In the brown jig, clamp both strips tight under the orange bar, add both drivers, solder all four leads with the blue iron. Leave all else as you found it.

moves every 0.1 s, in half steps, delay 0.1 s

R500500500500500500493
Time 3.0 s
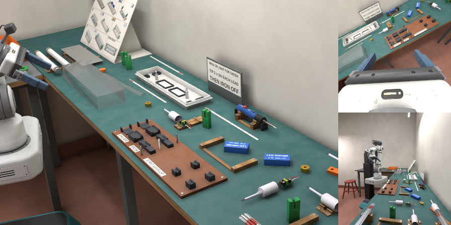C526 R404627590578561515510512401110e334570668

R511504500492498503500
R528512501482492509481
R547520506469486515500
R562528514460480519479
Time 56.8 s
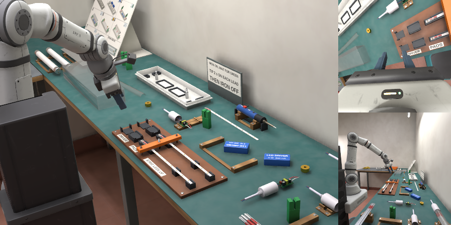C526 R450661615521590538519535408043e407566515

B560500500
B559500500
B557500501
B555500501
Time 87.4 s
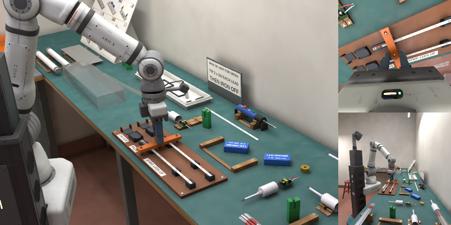C526 R479679578501600501522500402026e402569581

R501500502500498500510
R501500502500498500509
hold
hold
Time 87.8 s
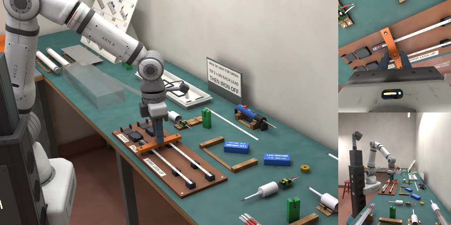C526 R479679578501600501522501402036e402569581

R500500500500496500500
R500500500500478500500
R500500500500452500500
R500500500500422500500
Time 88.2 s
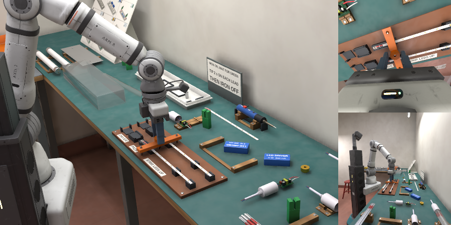C526 R479679578500600501533500406035e402569581

R500500500500400500500
R500500500500392500500
R500500500500390500500
R500500500500388500500
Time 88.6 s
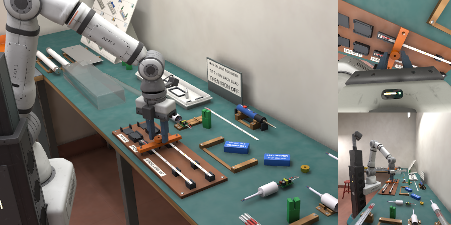C526 R479679578500600500587500451035e402569581

R500498500502388499500
R500498500502388499500
R500500500500388500500
R500500500500388500500
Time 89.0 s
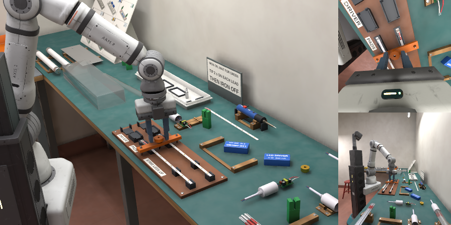C526 R479679578501600501595499531035e402569581

R500500500500388500500
R500500500500388500500
R500500500500388500500
R500500500500388500500
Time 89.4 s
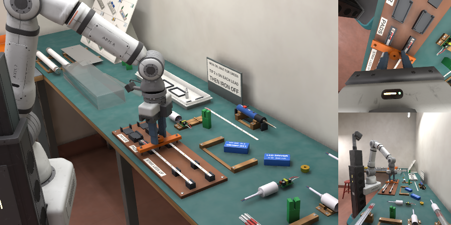C526 R479679578500600500542500591035e402569581

R500500500500388500500
R498500501500388500500
R500500500500388500500
R500498500502388499500
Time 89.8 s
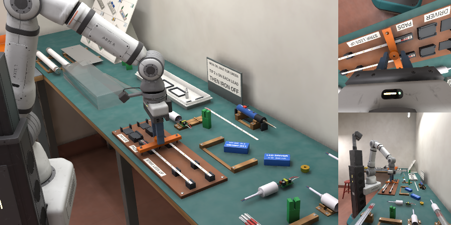C526 R479679578500600500462500593035e402569581

R500500500501388502500
R500500500500390500500
R500500500500388500500
R500498500502388499500
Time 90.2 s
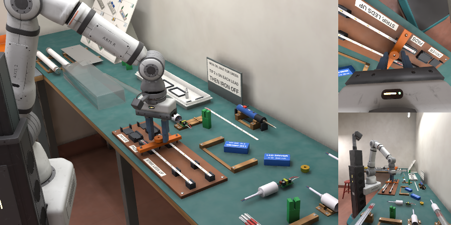C526 R479679578500600500407500536035e402569581

R500500500502388499500
R500500500500388500500
R500500500500388500500
R500500500500388500500
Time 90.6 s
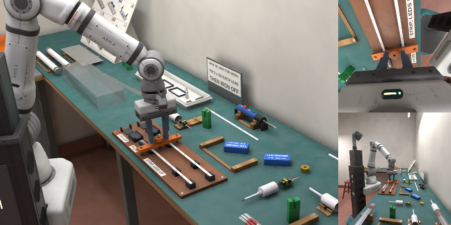C526 R479679578500600500411500455035e402569581

R500500500502392499500
R500500500502412499500
R500500500500436500500
R500500500500464500500
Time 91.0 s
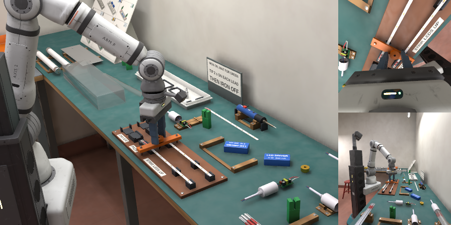C526 R479679578500600501461500408035e402569581

hold
hold
R500500500500502500465
hold
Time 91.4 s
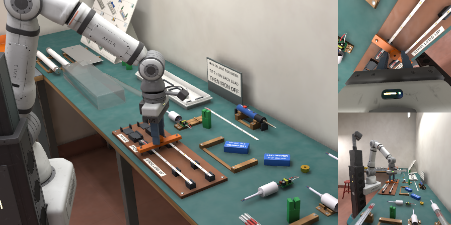C526 R479679578500600500471500404035e402569581

hold
hold
R501498502500504500500
R501498502500522500500
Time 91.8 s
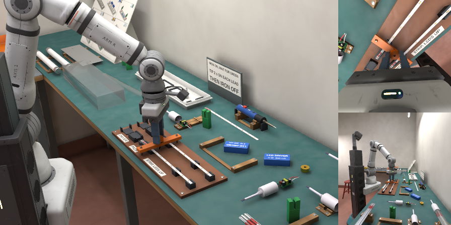C526 R479679578500600500470500405026e402569581

R501498502499546498500
R500498500500578500500
R500498500500600500500
R500498500500610500500
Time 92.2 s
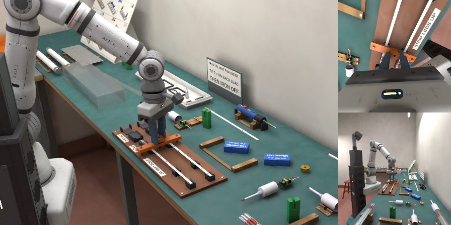C526 R479679578500600501433500425026e402569581

R500498500498612501500
R500498500498612501500
R500498500498612501500
R498498501498612501500
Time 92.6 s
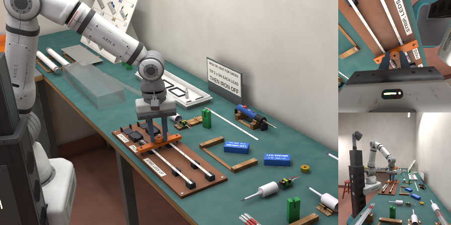C526 R479679578500600501400500497026e402569581

R498498501498612501500
R498498501500612500500
R498500501500612500500
R498498501500612500500
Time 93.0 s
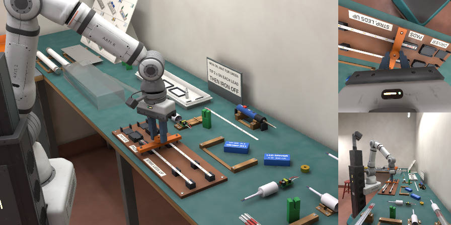C526 R480679578501600500430500572026e402569581

R498498501501612502500
R498498501501612502500
R498498501499612503500
R496500501499612503500
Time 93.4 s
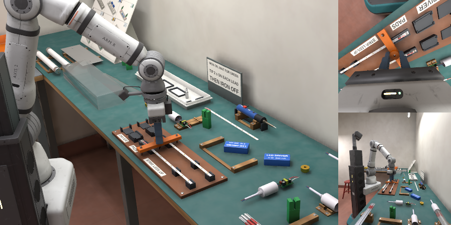C526 R480679578501600500505499600026e402569581

R496500501500612500500
R496498501500612500500
R497498503499612503500
R497498503501612502500
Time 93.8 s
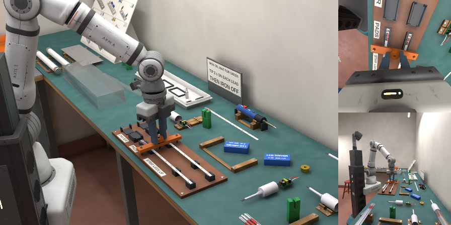C526 R480679578501600500577499564026e402569581

R499500503501612502500
R499500503501612502500
R499500503501612502500
R499500503501612502500
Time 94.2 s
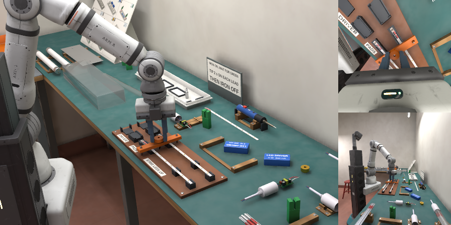C526 R479679578501600500599499488026e402569581

R499498503501612502500
R499498503501612502500
R499500503501608502500
R499498503501590502500
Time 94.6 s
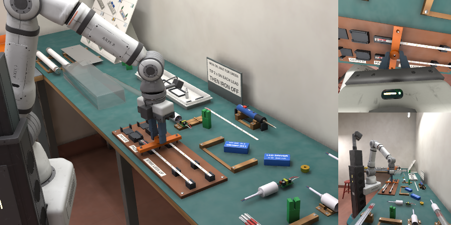C526 R479679578501600500559500419026e402569581

R501498502501566502500
R501498502500536500500
hold
hold
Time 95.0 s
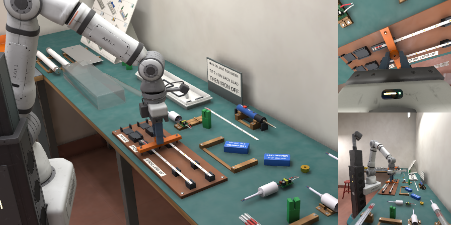C526 R479679578500600500522500402026e402569581

hold
R501498502500500500510
R501498502500500500509
hold
hold
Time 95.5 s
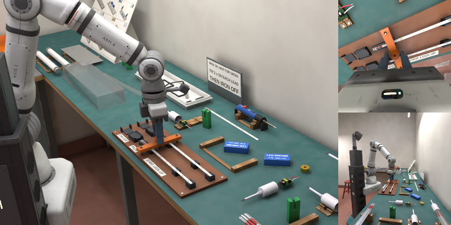C526 R479679578500600500522500402035e402569581

R500500500500486500500
R500500500500464500500
R500500500500438500500
R500500500500412500500
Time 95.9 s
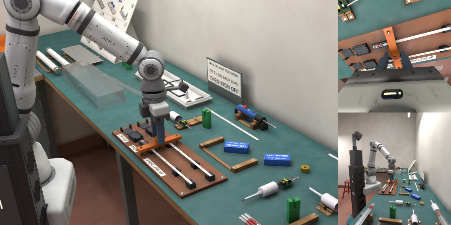C526 R479679578500600500539500408035e402569581

R500500500502394499500
R500500500502388499500
R500500500500388500500
R498500501500388500500
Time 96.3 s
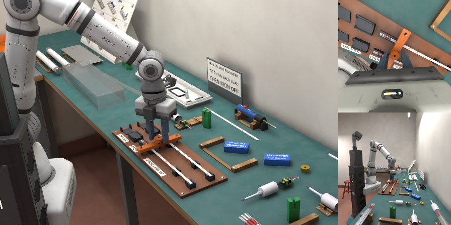C526 R479679578501600501592500460035e402569581

R500500500500388500500
R499500498500388500500
R500500500500388500500
R500500500500388500500
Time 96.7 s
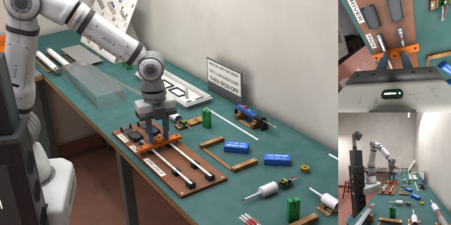C526 R479679578500600500591500540035e402569581

R500500500501388502500
R500500500501388502500
R500500500502388499500
R500498500502388499500
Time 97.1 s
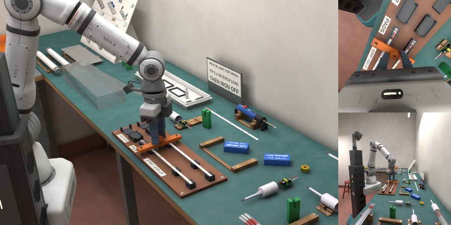C526 R479679578500600500532500595035e402569581

R500498500500388500500
R500500500500388500500
R500500500500390500500
R500500500502390499500
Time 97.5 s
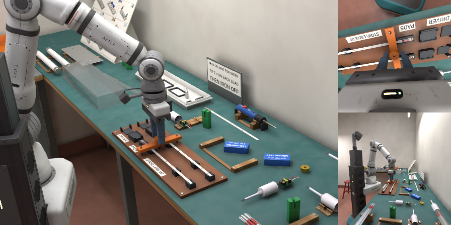C526 R479679578500600500453500588035e402569581

R501500502502388499500
R500500500500388500500
R500500500500388500500
R500500500500388500500
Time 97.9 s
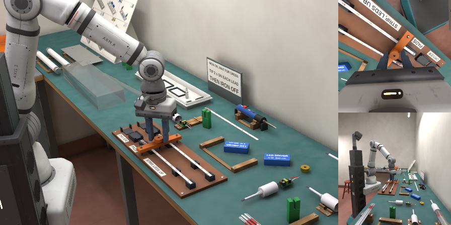C526 R479679578500600500403500526035e402569581

R500500500502388499500
R500500500502388499500
R500500500502388499500
R500498500499388498500
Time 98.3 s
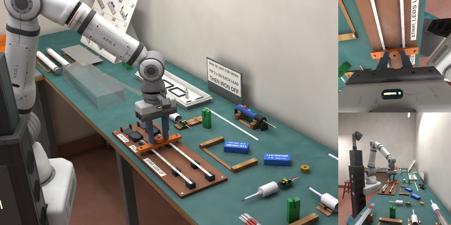C526 R479679578500600501416500447035e402569581

R500498500499400498500
R500500500500422500500
R500500500500450500500
R500500500
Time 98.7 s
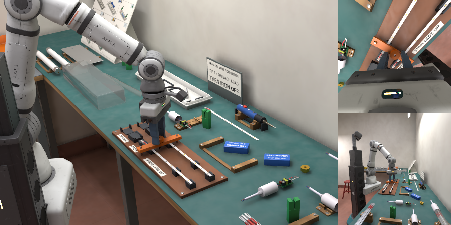C526 R479679578500600500466500406035e402569581

hold
hold
R500500500501500502465
hold
hold
